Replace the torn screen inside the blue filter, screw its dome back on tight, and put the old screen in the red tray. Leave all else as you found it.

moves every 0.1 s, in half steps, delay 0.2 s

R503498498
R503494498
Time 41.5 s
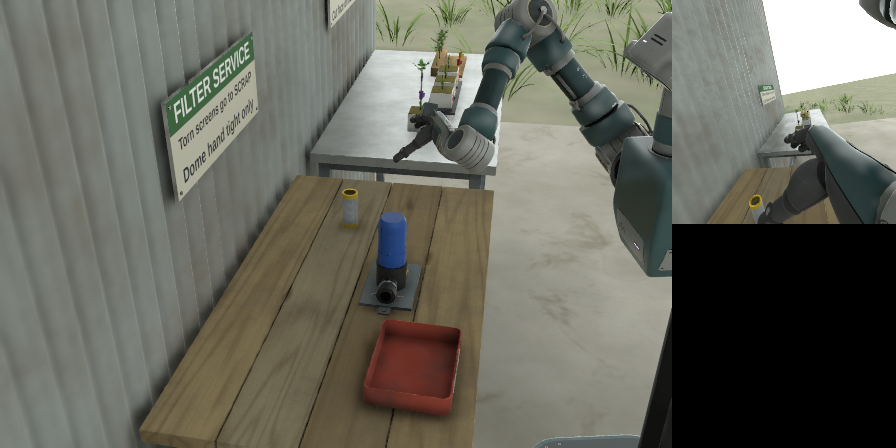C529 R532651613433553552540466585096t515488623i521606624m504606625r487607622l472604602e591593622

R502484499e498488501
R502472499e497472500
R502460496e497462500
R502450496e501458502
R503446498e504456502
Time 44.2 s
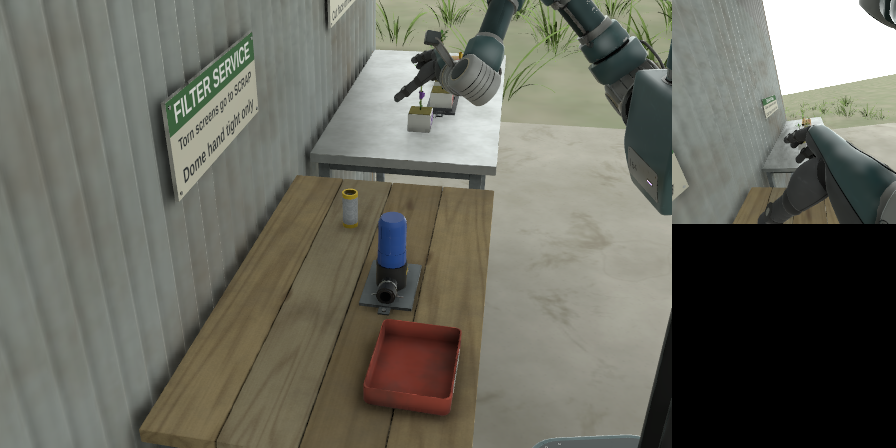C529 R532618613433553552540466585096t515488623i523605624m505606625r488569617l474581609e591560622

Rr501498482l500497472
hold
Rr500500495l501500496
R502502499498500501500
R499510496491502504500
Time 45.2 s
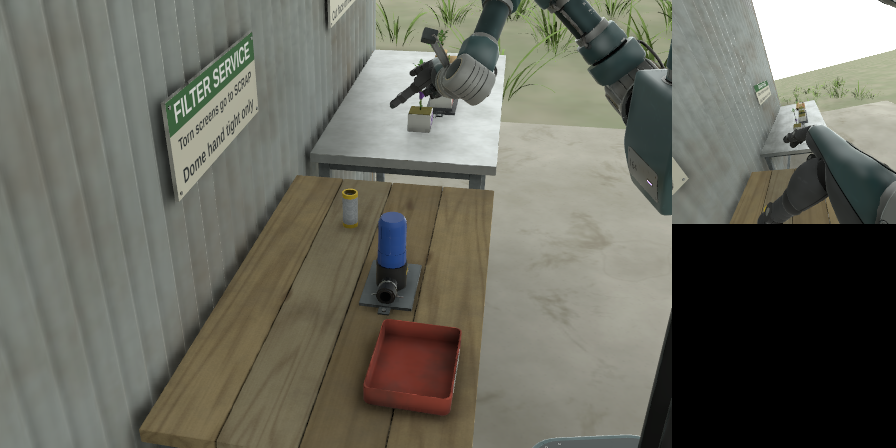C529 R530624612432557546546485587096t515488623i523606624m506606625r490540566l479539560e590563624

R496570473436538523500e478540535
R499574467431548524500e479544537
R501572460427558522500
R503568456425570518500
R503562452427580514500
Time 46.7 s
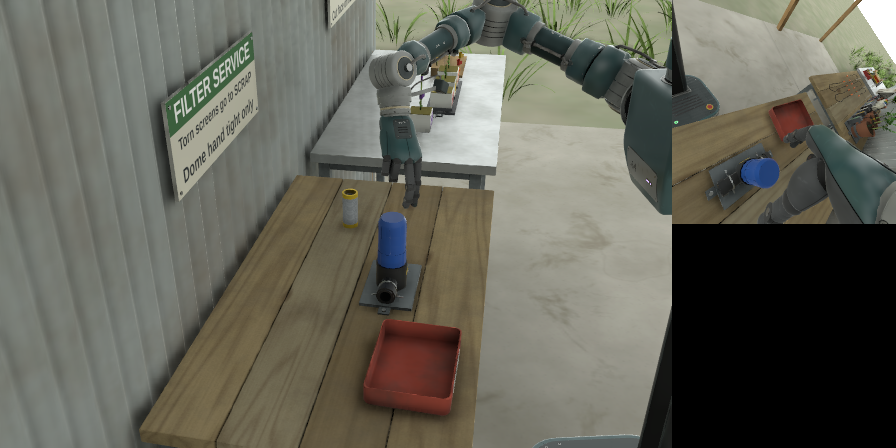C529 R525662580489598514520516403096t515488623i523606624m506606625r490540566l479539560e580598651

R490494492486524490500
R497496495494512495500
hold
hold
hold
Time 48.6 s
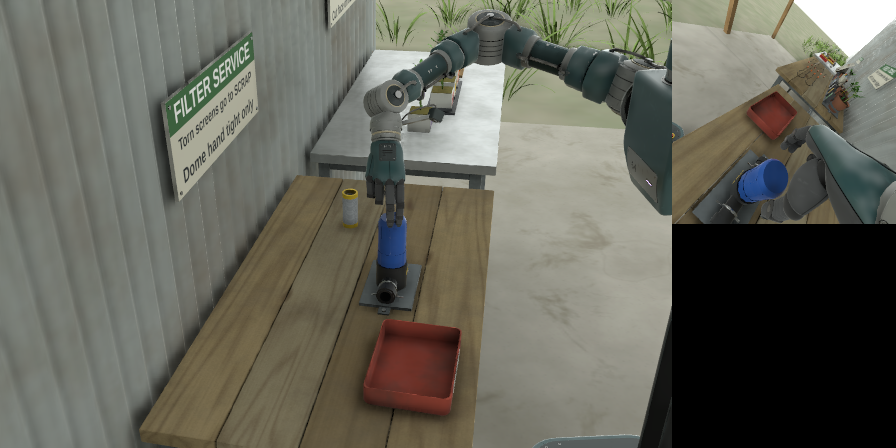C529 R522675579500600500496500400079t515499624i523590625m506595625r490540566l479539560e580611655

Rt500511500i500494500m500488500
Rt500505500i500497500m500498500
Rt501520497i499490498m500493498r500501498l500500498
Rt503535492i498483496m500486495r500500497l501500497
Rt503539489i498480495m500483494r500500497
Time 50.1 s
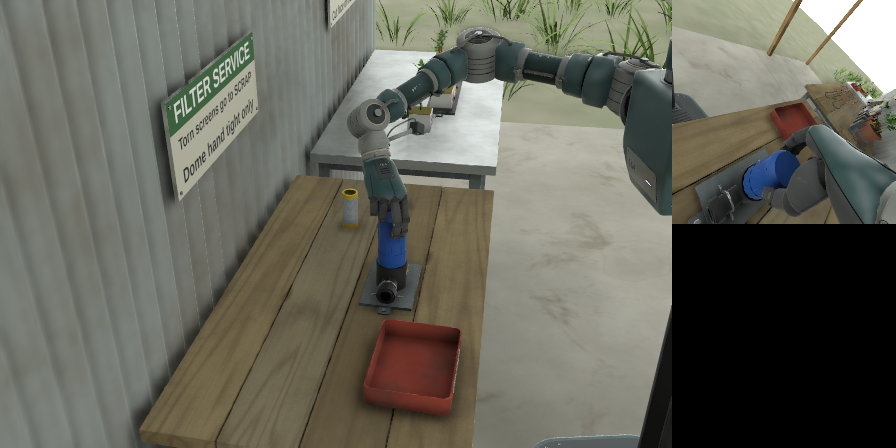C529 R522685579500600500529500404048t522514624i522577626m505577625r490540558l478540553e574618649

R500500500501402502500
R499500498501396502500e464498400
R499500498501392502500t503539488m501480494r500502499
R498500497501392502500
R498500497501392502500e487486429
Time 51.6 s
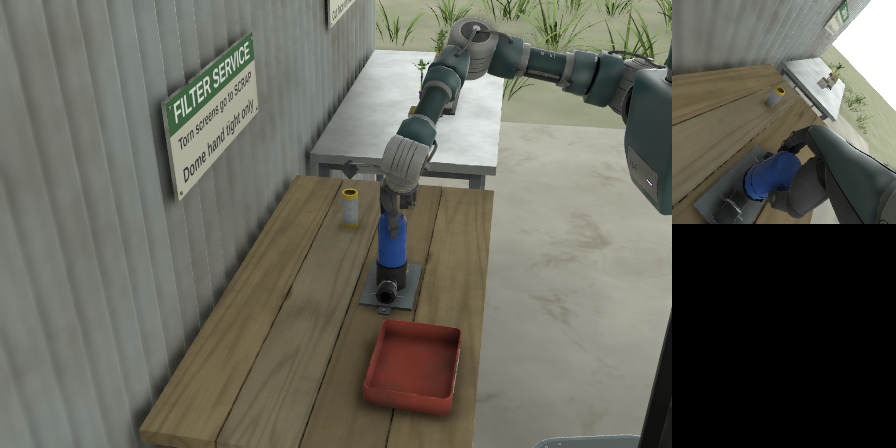C529 R521684579500600500487500599048t513514624i524576625m506579625r490543556l478542551e563605616

R502500496498394501500
R502500496500392500500t506541488i497478495m499481495
R502500496500392500500
R503500498499394498500
R503500498497396500500
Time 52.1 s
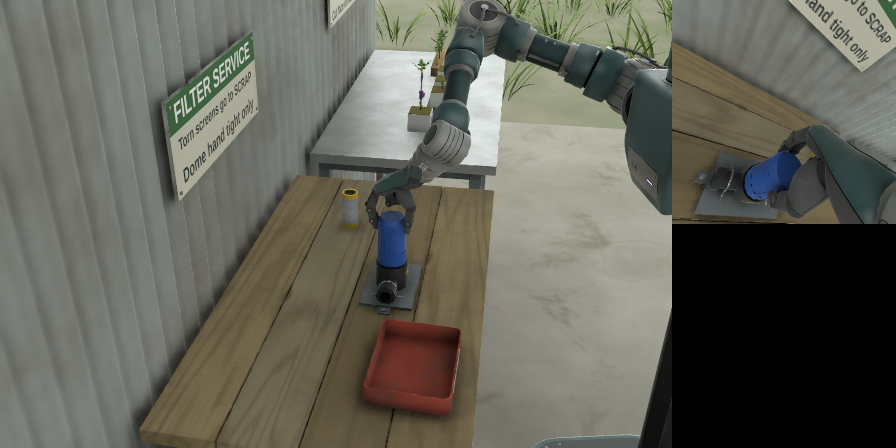C529 R521684579500600501409499541048t514514624i524576625m506578625r490543556l478542551e571599635

R503500498497400500500
R503500498499416498500e531520551
R503500498500436500500e522532541
R502500499498464501500
hold
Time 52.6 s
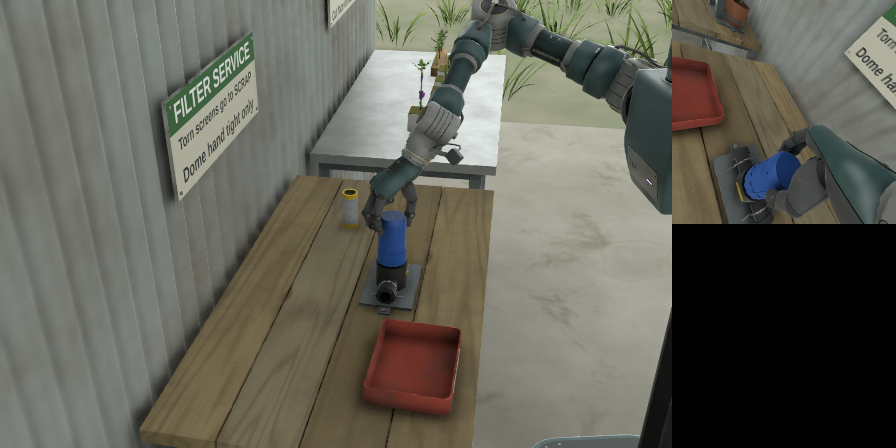C529 R521684579500600501410500456048t516513624i523576625m505577625r490543556l478542551e581601654

R502500499502498499500
hold
Rt501541488
Rt500534492i498482496m501486496
Rt500513499i499493499m500494499
R502500499500502500500t500499500i500501500m499500500
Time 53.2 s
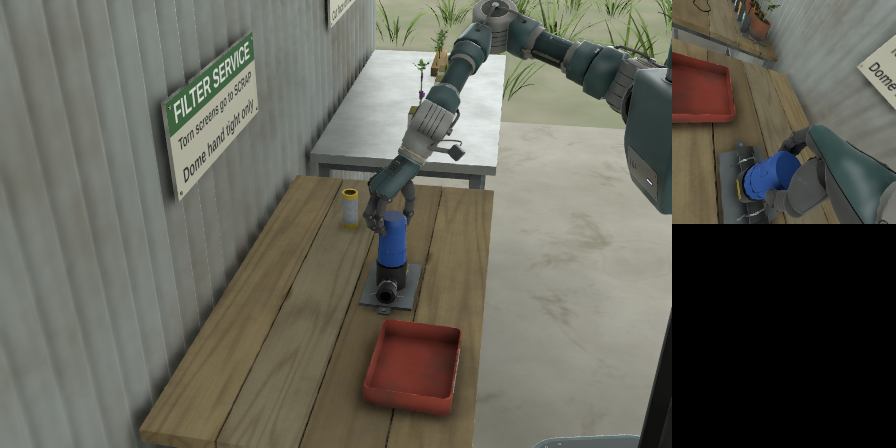C529 R521684579500600500416500446048t517513624i524576625m505577625r490543556l478542551e583604656

R502500499500508500500m500501500
R501500502500514500500t500499500i500502500m500502500
R501500502500528500500t501499500i500502500m500502500
R502500499500544500500t500496500i500505500m500505500r500499501l500500501
R502498499502564499500t500494500i500509500m501509500r500498504l501498503
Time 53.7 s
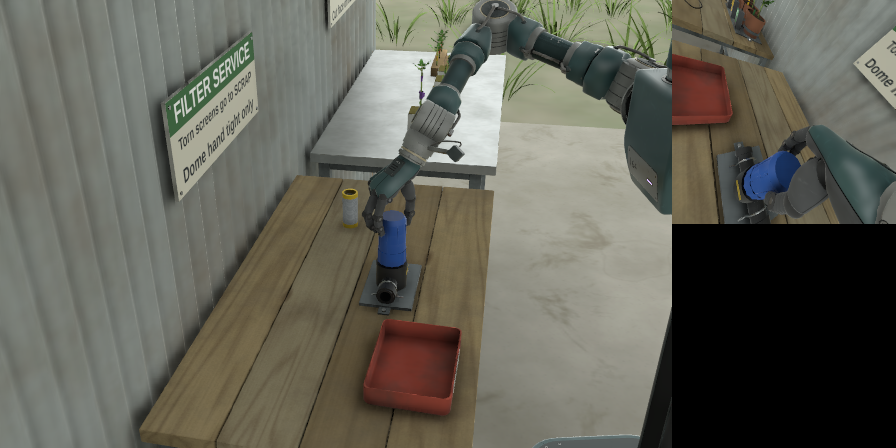C529 R521684579500600500413500451053t516510624i524578625m505579625r490543556l478542551e583604656

R502498499502584499500t499496500i500507500m501506500l500499503
R502500496500600500500t499499500i500503500m501502500r500499506l501498505e456500438
R500500497501608502500t499501500r500499505
R502500499503612500500t499502500i500499500r500499504l500500503
R504498499502614499500l500500502
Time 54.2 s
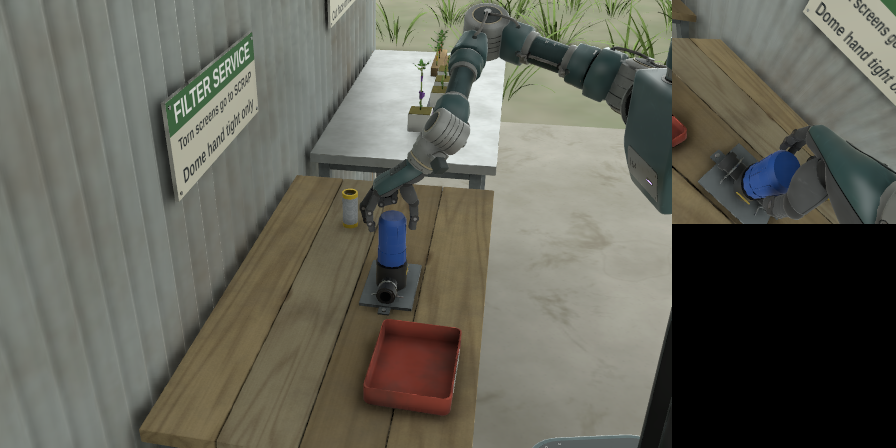C529 R521684579500600499401500515067t516505625i524587626m506587625r490541560l478540555e576605648

R504498499502616499500r500500502e463516416
R504500499502616499500
R505500497500614497500l501500501e476508421
R506500498500614497500e483494424
R505496497502614499500l500500501e489492432
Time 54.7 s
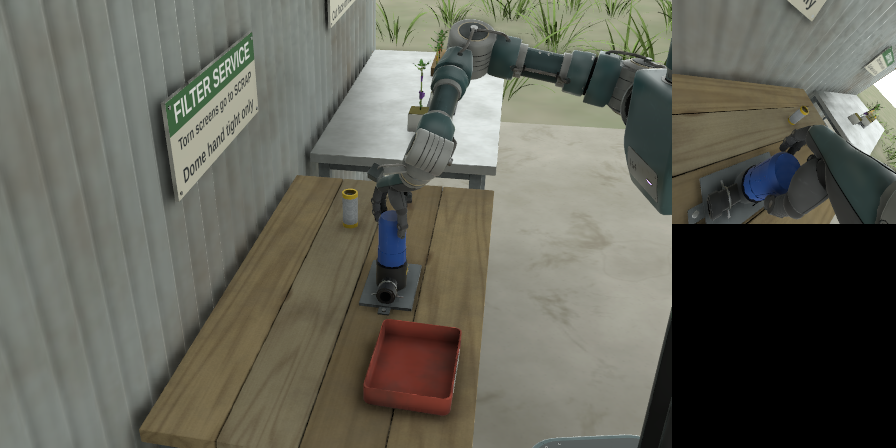C529 R521684580499600500466500594064t515507625i524586626m506586625r490540565l478539559e565609626

R505498497502614499500e493508451
R502498496500612500500
R503500498500612500500
R503500498500614500500
R503498498500614500500
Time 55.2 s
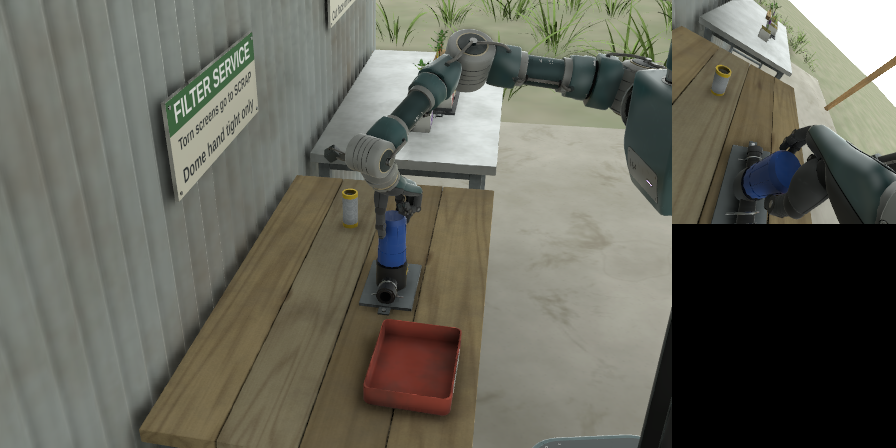C529 R522684579500600500567500575064t515507625i524586626m506586625r490540566l479539560e562611611

R503498498500612500500
R503498498500612500500e513506564
R503500498500614500500
R502498496500612500500
R502496496500592500500
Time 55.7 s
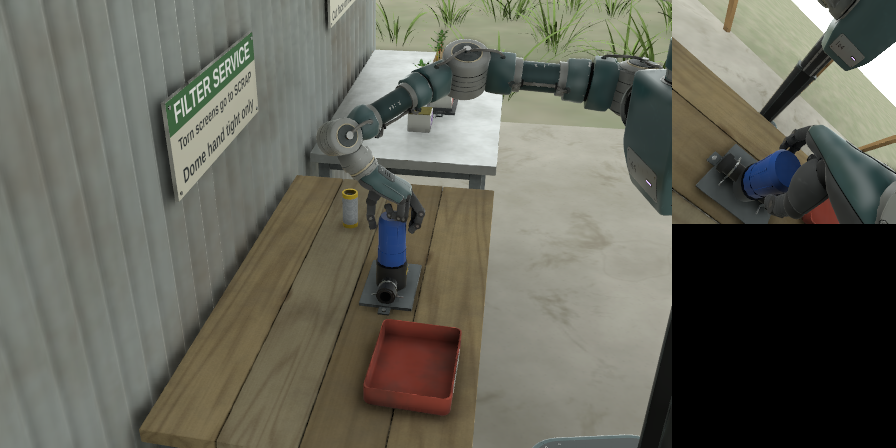C529 R522684579499600500597501477064t515507625i524586626m506586625r490540566l478539560e563616622

R502496496500566500500
R502500496498536501500
R503500498498512501500
hold
hold
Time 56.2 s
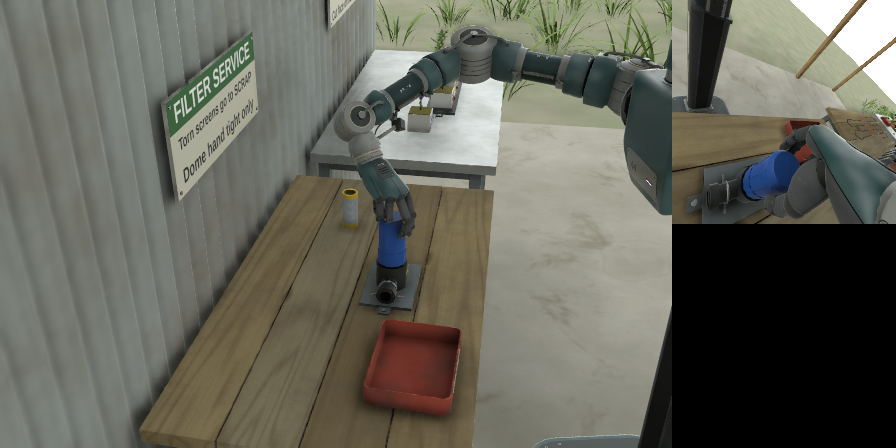C529 R521684579500600500557500418064t515507625i524586626m506586625r490540566l478539560e569615639

R502500499501498502500t500502500i500498500m500498500
R502500499501496502500t500507500i500493500m500492500
R503498498500496500500t500511500i500488500m500488500
R503498498500496500500t500501500i500498500m500497500
R503498498500496500500t500509499i499499499m500499499r500500499l500500499
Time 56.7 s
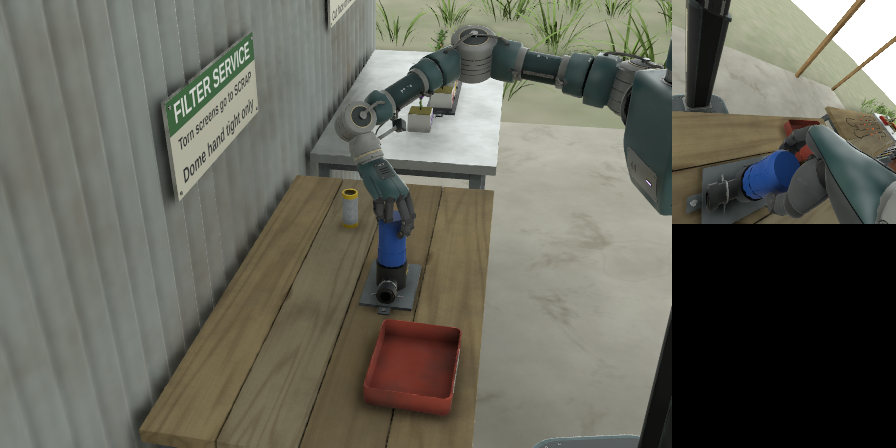C529 R521684579499600500557500418059t515509625i524584626m506583625r490540566l478539560e569615640

R502500499500496500500t501524496i499492499m500492497r500500497l501500497
R503500498500492500500t503538490i499483497m500484495
R505498497500486500500t503537490i499482497m500483495r500500497l501501497
R505498497500470500500t503540488i498478496m500479494r500500497l501500498
R505498497500454500500l500500498
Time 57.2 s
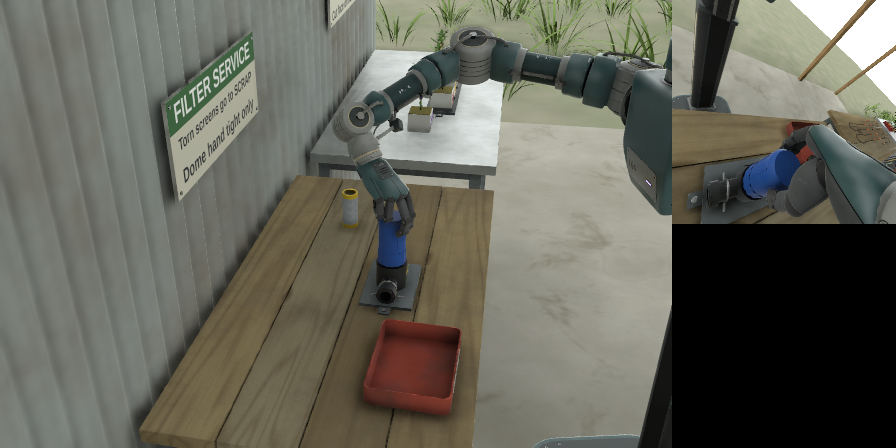C529 R521684579500600500561500420049t515514624i524579625m506579625r491540563l479539557e569615639

R506498498501432502500r499500497l500500498
R504498499501414502500t503538489i498481496m500482495l500500498
R504500499500400500500t503535491i498483497m500484496r500501497l500501498
R503500500500392500500t502532492i498485497m500485496l500501498
R504500502503388500500t502529493i498486497m500486496l500501498
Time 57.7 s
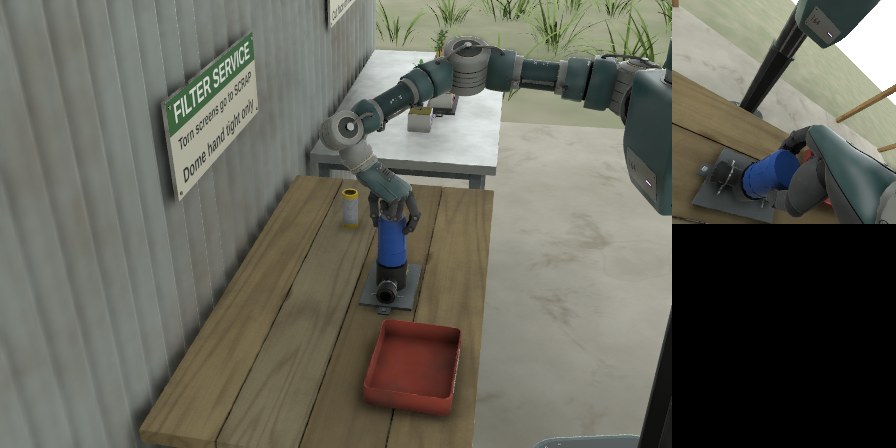C529 R522684579499600500595501470049t515514625i524578625m506578625r490540559l479540554e564617626

R504500502503386500500t502527494i498487498m500487497r499501499
R501500502500386500500m500488497l500501499
R501500502500386500500r500501499e504464488
R501500502501388502500t502530494i499486498m500486497r500502499
R500500503501388502500t502531493i499485498
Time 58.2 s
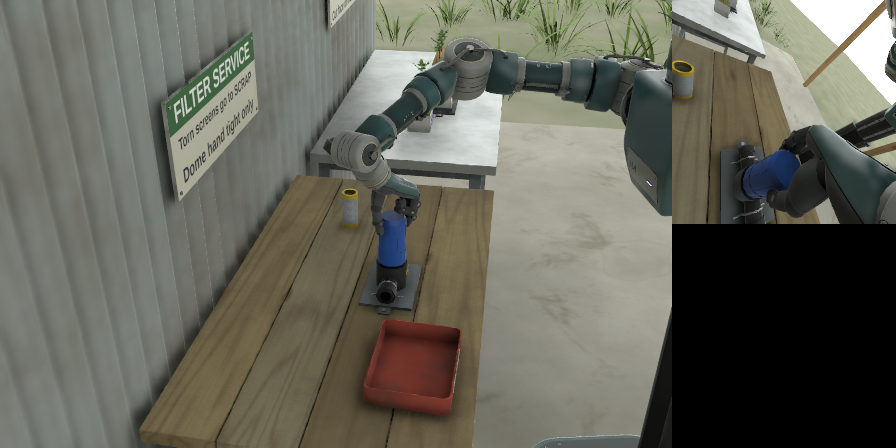C529 R522683579500600500580500560049t515514624i524578625m506578625r490541557l478541551e561614613

R500500503500388500500t502532492m501485496
R498500501500388500500m501486496
R498500501500388500500
R498500501498386501500e526466565
R497500500497386500500t504531493i498487498m500487497
